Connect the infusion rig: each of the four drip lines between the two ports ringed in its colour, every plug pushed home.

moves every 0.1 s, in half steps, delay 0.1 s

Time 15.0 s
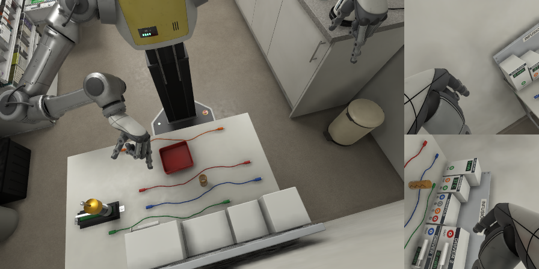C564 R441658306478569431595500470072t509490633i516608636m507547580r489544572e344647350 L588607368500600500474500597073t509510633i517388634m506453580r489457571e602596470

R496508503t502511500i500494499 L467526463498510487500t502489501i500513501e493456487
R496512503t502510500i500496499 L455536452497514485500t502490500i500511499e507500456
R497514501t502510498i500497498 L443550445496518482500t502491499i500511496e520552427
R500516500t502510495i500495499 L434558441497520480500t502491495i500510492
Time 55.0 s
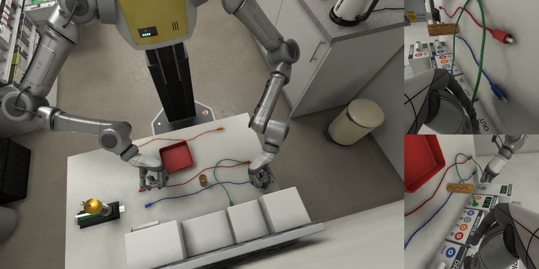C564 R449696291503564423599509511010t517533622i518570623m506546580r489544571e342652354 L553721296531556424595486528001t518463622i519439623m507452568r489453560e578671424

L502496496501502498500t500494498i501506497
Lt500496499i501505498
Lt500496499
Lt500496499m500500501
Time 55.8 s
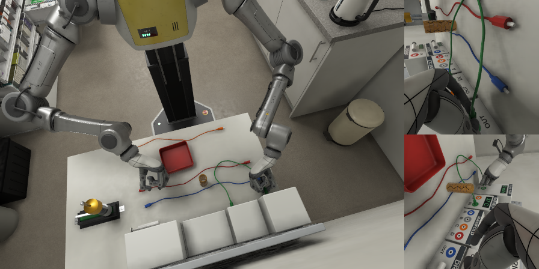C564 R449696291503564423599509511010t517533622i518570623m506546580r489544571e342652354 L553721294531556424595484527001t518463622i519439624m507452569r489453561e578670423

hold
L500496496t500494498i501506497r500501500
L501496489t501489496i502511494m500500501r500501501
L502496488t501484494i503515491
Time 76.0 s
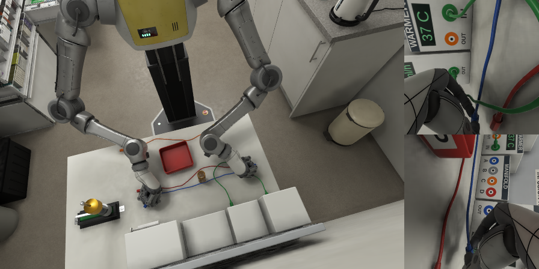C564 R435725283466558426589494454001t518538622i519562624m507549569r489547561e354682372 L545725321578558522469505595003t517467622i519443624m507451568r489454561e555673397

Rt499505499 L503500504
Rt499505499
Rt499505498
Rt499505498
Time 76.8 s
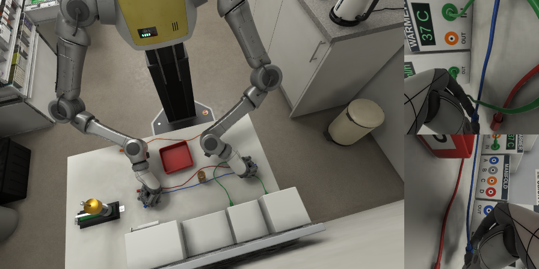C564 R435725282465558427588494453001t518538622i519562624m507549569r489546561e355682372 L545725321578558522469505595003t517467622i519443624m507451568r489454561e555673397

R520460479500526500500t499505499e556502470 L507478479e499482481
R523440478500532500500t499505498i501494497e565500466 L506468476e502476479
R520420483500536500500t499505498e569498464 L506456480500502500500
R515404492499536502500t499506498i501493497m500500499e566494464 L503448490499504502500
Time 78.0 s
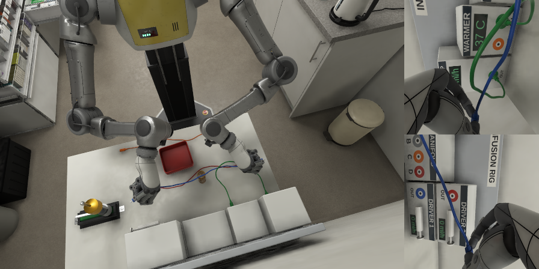C564 R439676283436559451558494419000t518538622i521561623m507549568r489547560e381677355 L545695319579559514480505598003t517466622i520443624m507451568r489454561e566660394

R480490564t500511496e484512514 L472488571501510498500t501490497i502510494m500500499e520504526
R478510568499498502500t500511496 L469504576501512498500t501489496i502511493e510526537
R478522568t500511496 L468514576500512500500t501488496i502512493e494566560
R480526564501496503500t500511496 L468518574500512500500t501488496e488572566
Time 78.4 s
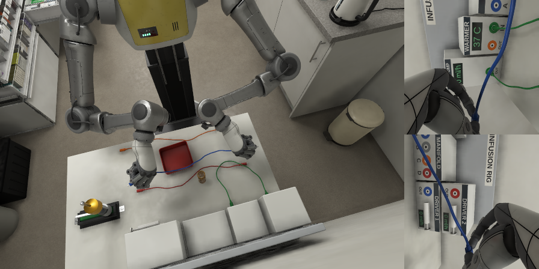C564 R436676294436558450558494419000t518538622i521561623m507549568r489547560e377679358 L540694331581559507487505599002t517466622i523444624m507451568r489454560e569662399

R483524559501494503500t500511496 L473516569501514498500t501488496e496548555
R489516544502494501500t500511496 L480510551501512498500t501488496
R494508524t500510497i500492496 L489506526
Rt500506498i499495497 Lt502490497i499510494
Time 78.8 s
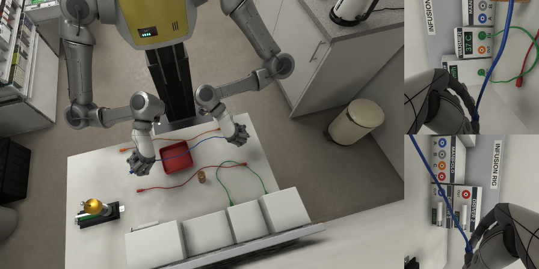C564 R433680305438558448561495421000t518538622i520561623m507549568r489547560e371684365 L535697343581559500496506600002t517466622i523444624m507451568r489454560e569673411

Rt500505498i499496498 Lt501494499i498507497
Rt500505498 Lt502495499i499506497
Rt500505498m500500501r500499501 Lt502494499m500500501
Rt500505499 Li501506497
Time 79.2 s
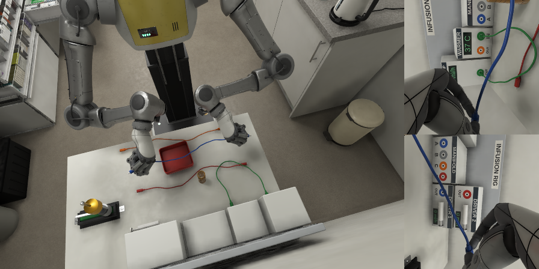C564 R433680304438558448561495421001t518538622i519562624m507549568r489547560e372684365 L535697343581559500496505600003t517467622i520444624m507451568r489454560e568673411

L498496504t502494498r500500501
hold
R499498502 Le496506503
hold
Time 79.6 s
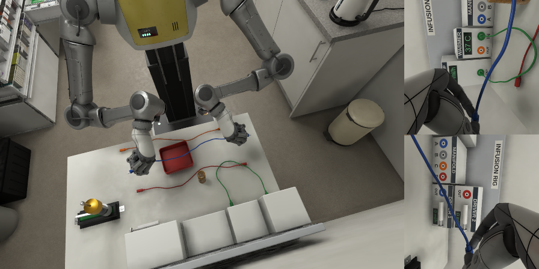C564 R433680305438558448561495421001t518538622i519562624m507549569r489546561e372684365 L535697343581559500496505600003t517467622i519444624m507451568r489454561e568673411

L498500504
L498498504
R501498503499496502500 L496494500500506500500
R503496504501492503500 L492488498501512498500
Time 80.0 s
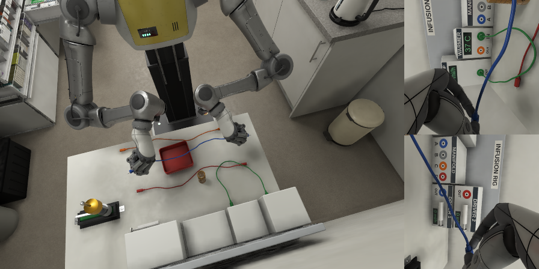C564 R434680305438558448562495422001t518538622i519562624m507549569r489546561e371684365 L535697343581559499497505600003t517467622i519444624m507451568r489454561e568673412

R505496503503484504500 L485480494501520498500
R508494502505478503500 L479472489503528499500
R508494502505474503500 L475466487502534501500
R508492502504472505500t500506498i501495498 L476466485502538501500t502493499
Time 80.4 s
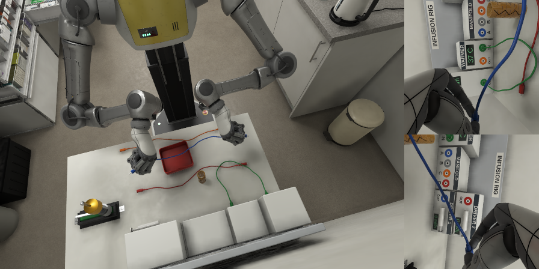C564 R436679304444558441572499431001t518538622i519562624m507549569r489546561e367682364 L531692340580558485515504599003t517467622i519444624m507451568r489454561e572669411

R510494503504472505500t500507497i501494497 L474468484502538501500t502492498i502508496e533458497
R512494502504472505500t500506498i501495498m500500499 L476470481503538499500t502491498i502509495r500500499
R513498498503476506500t500505498 L475474474503538499500t502490497i502510494
R514500494505478507500t500506498 L476480467502538501500t502489496i501511493m500500499
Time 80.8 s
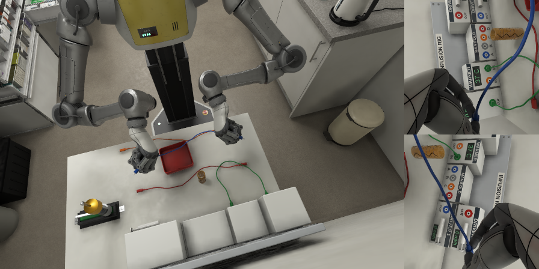C564 R438679304453558434583504444001t518538622i519562624m507549568r489546561e363679363 L526687336575558468538502592003t517466622i520444624m507451568r489454561e577663410

R516502495505480507500t500505498m500500501 L478484464499538502500t503488496i502512493
R516504495505480507500t500506498 L480486460499538502500
R517504493504482509500t500505498 L478488459499538502500e527454500
R518504491504482509500t500505498 L477490458499540502500
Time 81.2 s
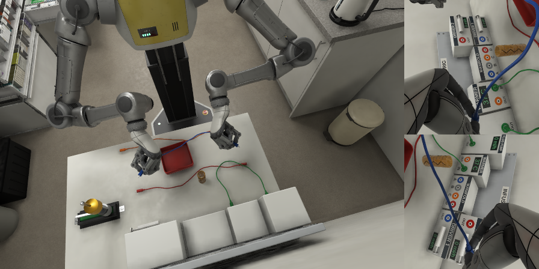C564 R442680302459558429590511457001t518538622i519562624m507548569r489546561e360676361 L521684327564558450561501579002t517466622i520444624m507451567r489454560e582656410

R520508488504480509500t500505498 L478496455500540500500
R522514484504480509500t500505499 L480504451500538500500
R524518479503480511500t500506499 L482510448499538502500
R527524478503480511500t500507498i501494497 L481516445501540503500
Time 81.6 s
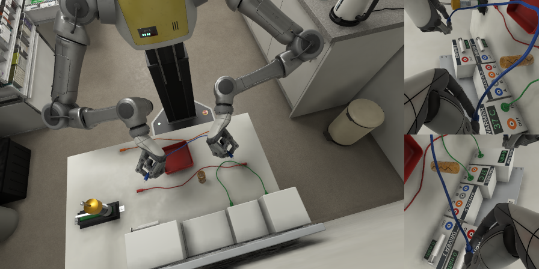C564 R446682299465557426594518470001t518538622i519562624m507548569r489546561e360672358 L516684317548558435580501560002t517466622i520444624m507451567r489454560e586648410

R529526475502478510500t500508497i501492497m500500499 L483522442501540503500
R528530472502478510500t500509497i501491496r500501499 L484528440499538502500
R528542467502476513500t500510496i502490495 L482538439499534502500
R529554461502474514500t500511496i502489495 L481550436500532500500
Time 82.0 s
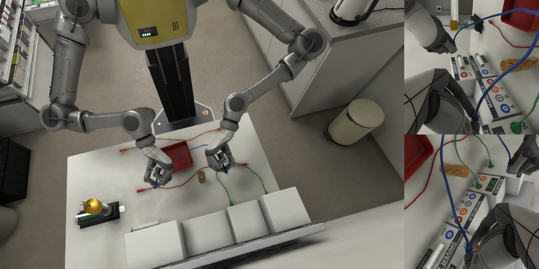C564 R453688292471556422595527484000t518538622i519561624m507548568r489547560e361669354 L511689304529558424593502537002t517466622i520444624m507451567r489454560e586644407

R529568457502470514500t500511496 L481566436500526500500
R528576451502468514500t500511496i502490495 L483574437499520502500
R523582451501468512500t500511496 L482580443
R520582449502468510500t500511496 L482578448502504501500
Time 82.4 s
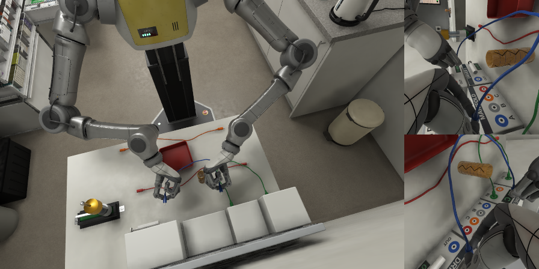C564 R459703282482554418593538504000t518538622i519561624m507548568r489547560e364666351 L507702291516558420598502521002t517466622i520444624m507451567r489454560e579649400

R515576454505474507500t500511496 L484576458503500499500
R511564456510484507500t500511496 L486566466504498497500
R509546471512492504500t500511496 L491550477
R506526480510496503500t500511496 L495528488503500499500
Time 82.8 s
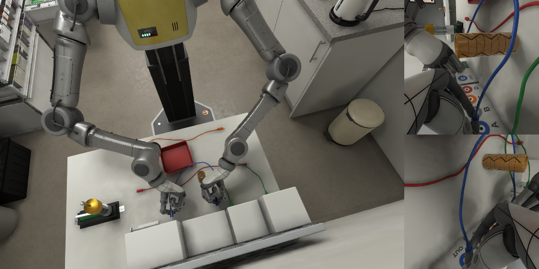C564 R463718272491557418588542519000t518538622i519561624m507548568r489547560e369664347 L504717282516560422598501520002t517466622i520444624m507451567r489454560e567659395

R501512494506500501500t500511495 L499512497t502490497i502510495
R500500500t500510496i501491496 Lt502493498i501506497
Rt500507498i501495498 Lt502494499
Rt500505498i501496498 Lt502494499i501506497m500500501
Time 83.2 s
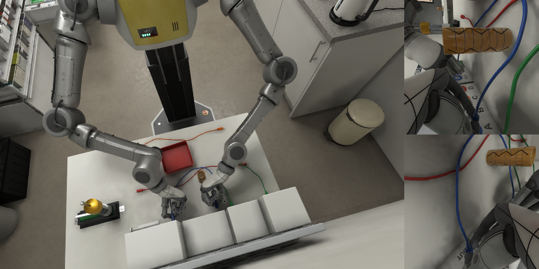C564 R463721271491560420588542521000t518538622i519561624m507548568r489547560e372662345 L503720281516561422598500520003t517466622i520444624m507451567r489454560e564660394

Rt500505498 Lt502494499
Rt500505498m500500501r500499501 Lt502494498r500500501
Rt500505498 L499500502
R502498501t500505498
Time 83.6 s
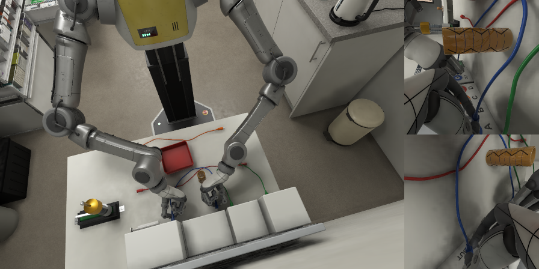C564 R463721271491560420588542521001t518538622i519562624m507548568r489546561e372662345 L503720281516561422598500520003t517467622i520444624m507451568r489454561e564661394

Rt500505498
Rt500505498 L499498502
Rt500505498
Rt500505498
R500498500500498500500t500508498i501493497 L501498498500498500500t502491498i501508496
R500498496t500509498i501492497 L499496493500490500500t502491497i501509495
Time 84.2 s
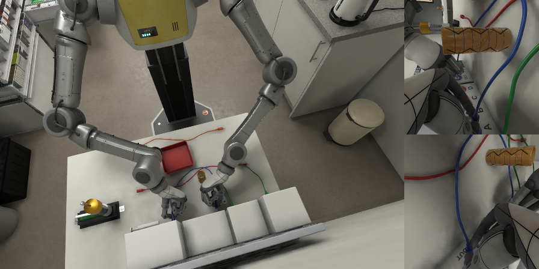C564 R463721270491560420588542521001t518538622i519562624m507548569r489546561e373662345 L503721281516561422598500520003t517467622i520444624m507451568r489454561e564661393

R500498491t500509497m500500499 L500496491500488500500t503490497r500500499
R500498491t500508497r500501499 L500498491t503490497i502510495
R501498494t500508497i502492496 L503498495t503491497i502509495m500500499
R502498496t500508497 L501498498t503491497
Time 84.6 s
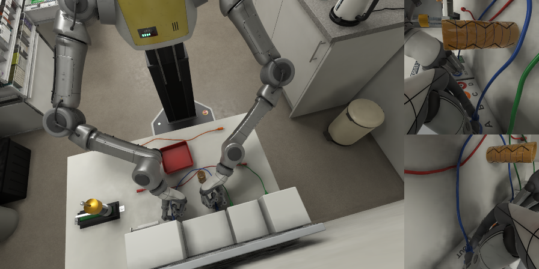C564 R464721269491560420588542522000t518539622i519562624m507548568r489546561e373661344 L504720279520561423597500526003t517466622i520444624m507451568r489454560e562662393

Rt500508497 L499498497t503488496i502510494
R501498498t500510496i501490495 Lt503486496i502512494
R501500498t500512495i501489494 L500498496t503484495i502513492
R502500496t500514494i502487493 Lt504482494i503515491
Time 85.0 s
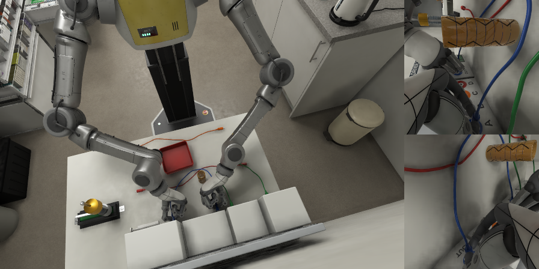C564 R464721268491560420588542522000t518538622i519561623m507548568r489547560e374661344 L504720278520561423597500526002t517467622i520445623m507451567r489454560e562662392

R500500496t501516494i503486493 L500498496t504480493i504516490
Rt501518493i503484492 L500500496t504479492
R500500496t501519492i503484491
R502500496t501519492
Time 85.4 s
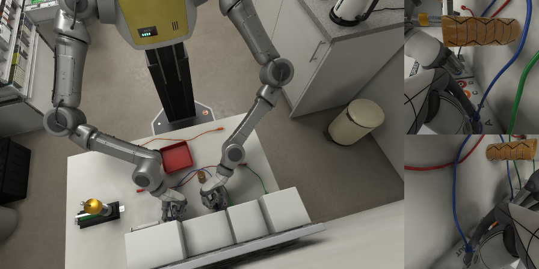C564 R464721268491560420588542522000t518538622i521560623m507548568r489547560e374661344 L504720278520561423597500526002t517467622i520445623m507451567r489454560e562662392

Rt501519492
Rt502519492
Rt501519492 L500498496
R501498498502500501500t503528486i505476484 Lt505470486i505523483m500500501
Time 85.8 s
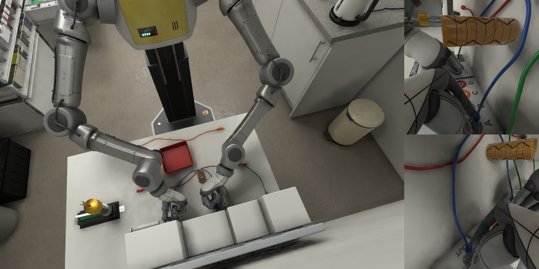C564 R464721268491560420588542522000t518538622i519560623m507548568r489547560e374661344 L504720278520561423597500526002t517467622i520445623m507451567r489454560e562662392

Rt504534482i507472479 L501498494503500499500t506465482i507528477
R501498498502500501500t504534481i507471479 L501498494504498500500t506464482
R502500496504502502500t504534481 Lt506464482
Rt504534481i507471478 L499498493504498502500t506464481
